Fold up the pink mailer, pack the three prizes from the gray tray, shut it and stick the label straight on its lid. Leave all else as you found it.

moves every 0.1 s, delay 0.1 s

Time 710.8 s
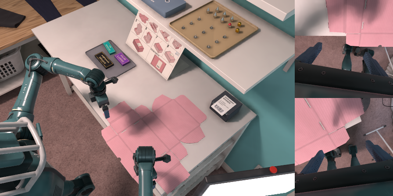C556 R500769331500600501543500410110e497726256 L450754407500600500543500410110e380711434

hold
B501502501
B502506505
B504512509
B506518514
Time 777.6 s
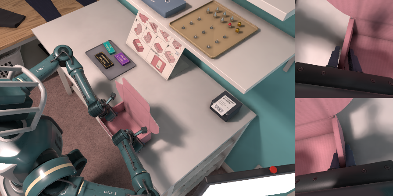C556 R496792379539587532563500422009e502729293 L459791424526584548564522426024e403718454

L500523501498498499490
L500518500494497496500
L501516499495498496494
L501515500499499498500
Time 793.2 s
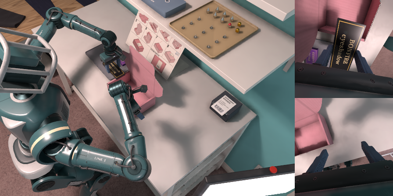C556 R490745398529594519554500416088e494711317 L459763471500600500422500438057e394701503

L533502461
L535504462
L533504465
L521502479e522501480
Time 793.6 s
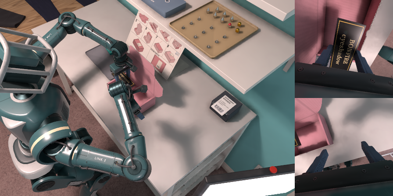C556 R490745398529594519554500416088e494711317 L474764453500600500422500438057e412703491

Le506496493
L500500501
hold
hold
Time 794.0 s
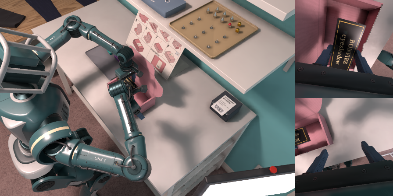C556 R490745398529594519554500416088e494711317 L477765450500600500422500437057e413702490

hold
L500499501
L499499501
hold
L500499500
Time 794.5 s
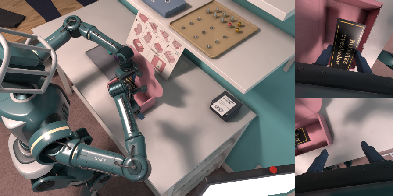C556 R490745398529594519554500416088e494711317 L477765450500600500422500438057e413702490

hold
hold
L502511502
L504524504
L503535503
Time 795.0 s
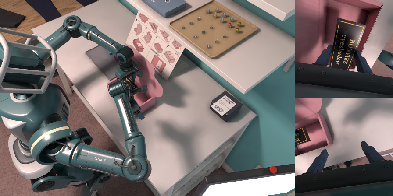C556 R490745398529594519554500416088e494711317 L478768451500600500422500438057e414705490

L501540501
L500542500
L500540500e504518498
L500530500
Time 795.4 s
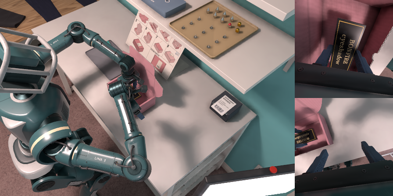C556 R490745398529594519554500416088e494711317 L478786452500600500422500437057e416714489

L500517499
L500509500
L500506500500500500521
hold
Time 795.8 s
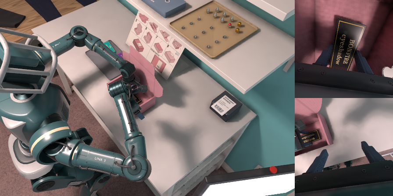C556 R490745398529594519554500416088e494711317 L478793451500600500422500437058e416717489

hold
hold
L499498501
L500490501
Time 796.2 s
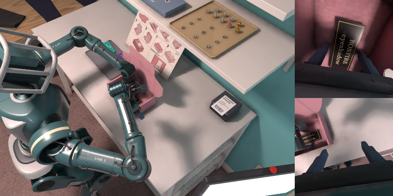C556 R490745398529594519554500416088e494711317 L478793451500600500422500438078e416717489

L500480500
L500468499
L500459500e497479501
L500455500e496475500
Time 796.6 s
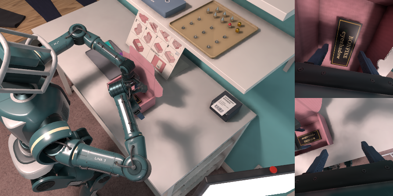C556 R490745398529594519554500416088e494711317 L478783451500600500422500437078e415711490

L497458501e495478501
L481474509e483484513
L463489518
L455496523
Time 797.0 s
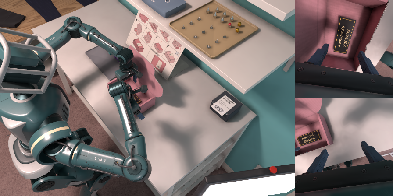C556 R490745398529594519554500416088e494711317 L472768454500600500422500438078e407703496

L455497523
L457497526
L462497531e456498521
L474498540e461500516
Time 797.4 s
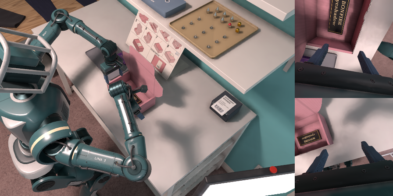C556 R490745398529594519554500416088e494711317 L453766465501600500422501438078e388703507

L488498546e470503511
L501498549
L510498549500501501497
L514498549
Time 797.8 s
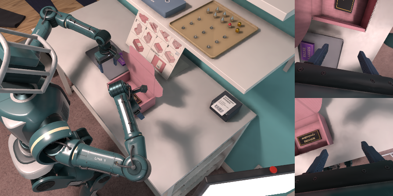C556 R490745398529594519554500416088e494711317 L450765485500600499422500438078e378704510

L515499548501500500500
L515498548
L515498548e511501497
L515500548e515502496
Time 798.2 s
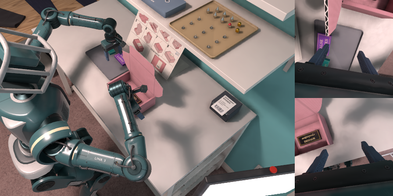C556 R490745398529594519554500416088e494711317 L456764507500600499421500438075e381706510

L515503546e518505495
L510520533e515512497
L506535518e510515498
L503527507
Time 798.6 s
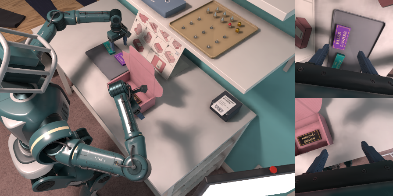C556 R490745398529594519554500416088e494711317 L461770523500600499421500438075e388711508

hold
hold
hold
L501514500500501500500
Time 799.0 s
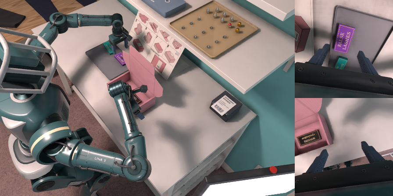C556 R490745398529594519554500416088e494711317 L461774524500600500421500438075e388711508

L502528499
L502534499500502500500
L502532499500502500500
L502524499
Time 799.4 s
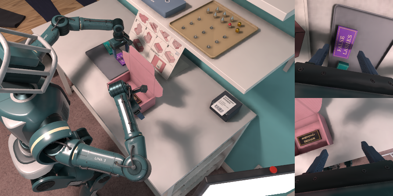C556 R490745398529594519554500416088e494711317 L462786524500600500420500440075e390718508

L501515499500501500500
L500508500
L500505500
hold
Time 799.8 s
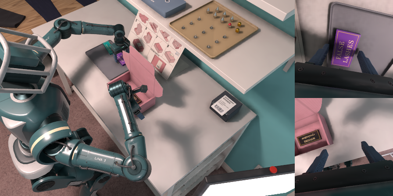C556 R490745398529594519554500416088e494711317 L462792524500600500419500441075e391720507

hold
hold
L499500500500500500493
hold
L500500500500500500493
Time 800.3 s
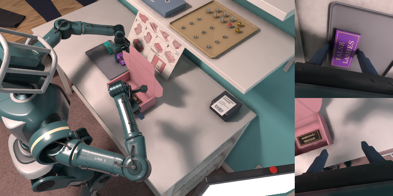C556 R490745398529594519554500416088e494711317 L462792524500600500419500441068e391721507

L500500500500500500493
L500500500500500500493
L500500500500500500493
L500500500500500500493
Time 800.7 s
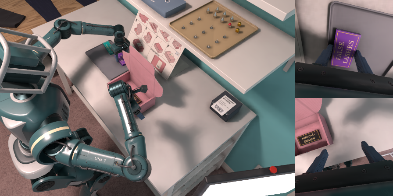C556 R490745398529594519554500416088e494711317 L462792524500600500419500441055e391721507

L500500500500500500494
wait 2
L500500500500500500504
hold
L500495500
L500486500
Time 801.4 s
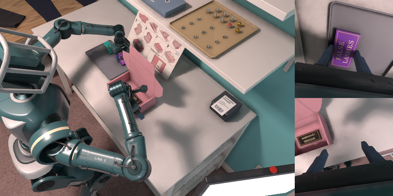C556 R490745398529594519554500416088e494711317 L462792524500600500419500441053e390720507

L500471500e498484501
L501457500e496476500
L497451496500499500500
L489452488
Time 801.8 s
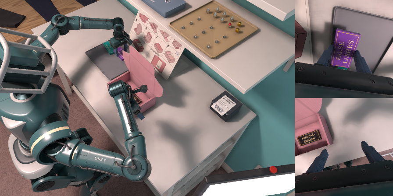C556 R490745398529594519554500416088e494711317 L462775523501600500420501440053e388712508

L480463479
L471480468500499501500
L468493460e467491507
L470498456499499500500
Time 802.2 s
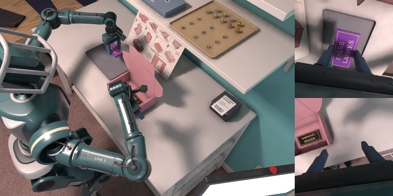C556 R490745398529594519554500416088e494711317 L451764510500600501420501439053e375706511

L481499452
L496499450
L511500450
L524501452e536494490
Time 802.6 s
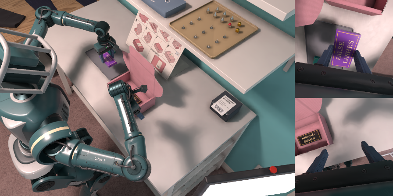C556 R490745398529594519554500416088e494711317 L448764489500600500421501439053e376704511

L531501455500499500500e543492485
L533501457e544495482
L534500458e543497479
L534500459e540498477
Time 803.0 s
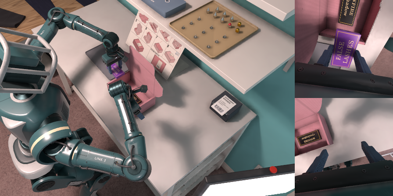C556 R490745398529594519554500416088e494711317 L462764470500600501421500438053e395702503

L534500458e540499473
L533500458e539500470
L525500467e529501475
L512500485
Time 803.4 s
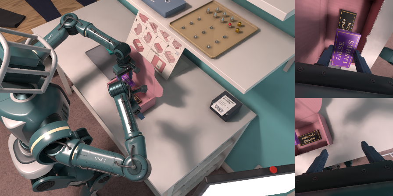C556 R490745398529594519554500416088e494711317 L476764453500600501421500438053e412702491

hold
L500499501
hold
L501506501
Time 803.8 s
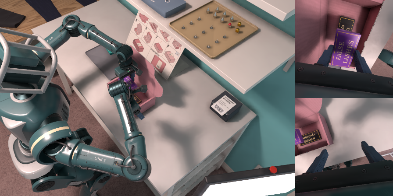C556 R490745398529594519554500416088e494711317 L477764452500600500421500438053e412702490

L502517502
L502527502
L501533501
L500535500500499500500e503514500
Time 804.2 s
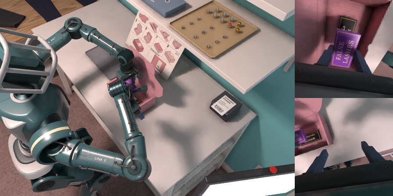C556 R490745398529594519554500416088e494711317 L477774453500600500421500438053e413708491

L500535500
L500529500
L499521500
L500512500
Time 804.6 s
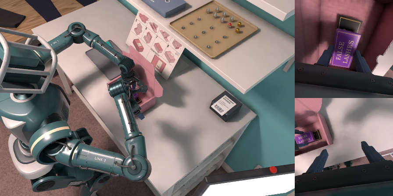C556 R490745398529594519554500416088e494711317 L477787453500600500422500437053e415713490

L500507500
L500504500500500500522
hold
hold
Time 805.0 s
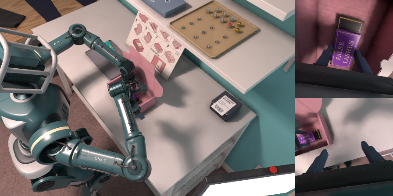C556 R490745398529594519554500416088e494711317 L477789453500600500422500437065e415715490

hold
hold
hold
L500495500
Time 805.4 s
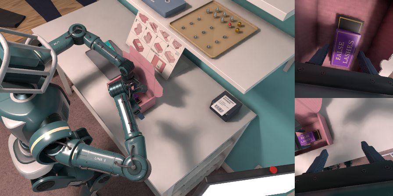C556 R490745398529594519554500416088e494711317 L477789453500600500422500437075e415715490

L500485500
L500475501
L500468501
L500465500e496479500
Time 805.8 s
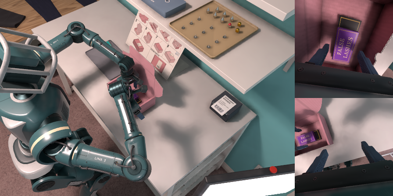C556 R490745398529594519554500416088e494711317 L477779453500600500422500437075e414710491

L501463500
L491471507500501500500
L474486522
L462496533500501500500
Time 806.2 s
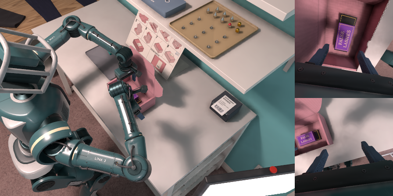C556 R490745398529594519554500416088e494711317 L472767457500600500421500438075e407704495

L458499536e456497530
L460498536500501501500e455497526
L462498537500501501500e455500522
L466499541500502501497e455503519
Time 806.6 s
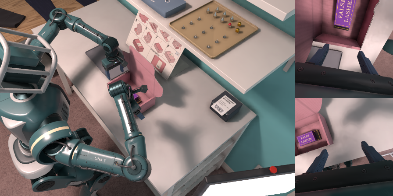C556 R490745398529594519554500416088e494711317 L455767473500600500421501439075e388703507

L472499545e458505515
L479498548500501500496e465505510
L487499551500501501500e472505507
L492499553500502501500e482504504
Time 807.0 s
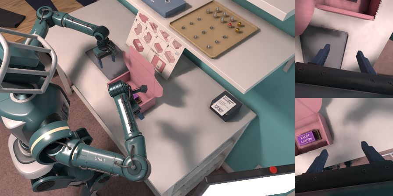C556 R490745398529594519554500416088e494711317 L445766494500600500419500441070e372705512

L494499554
L494499554501501500495
L495499553501501500500
L495498553500502500497
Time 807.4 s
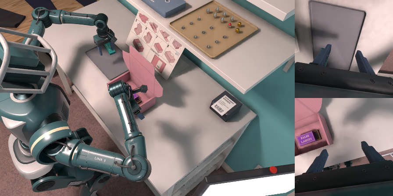C556 R490745398529594519554500416088e494711317 L442765518500600500418500443065e367708513

L495498553
L495499553501501500497e507500499
L495499554501502500500e512499498
L496510545
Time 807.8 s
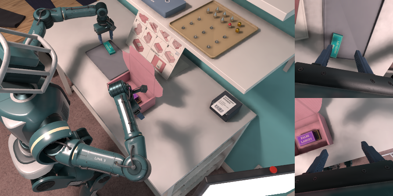C556 R490745398529594519554500416088e494711317 L439765541500600499416500445059e370708513

L498530528501501500500
L500533514501501500500
L501517505
hold
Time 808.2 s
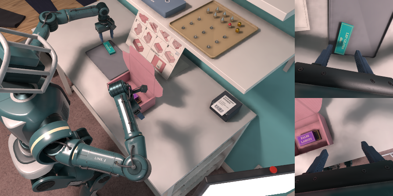C556 R490745398529594519554500416088e494711317 L439775550500600500416500446059e373713513

L500500499
hold
L501508500500501500500
L501521499500502500500
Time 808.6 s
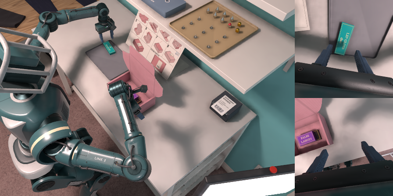C556 R490745398529594519554500416088e494711317 L439776550500600500415500447059e373714513

L501531499500503500497
L502533499500504500500
L502528499500503500500e506509500
L500519500
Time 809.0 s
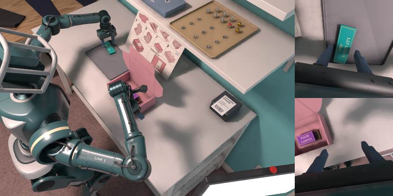C556 R490745398529594519554500416088e494711317 L439790549500600500413500451056e376719512

L500511500
L500506500
L501503500500500500493
L501501501
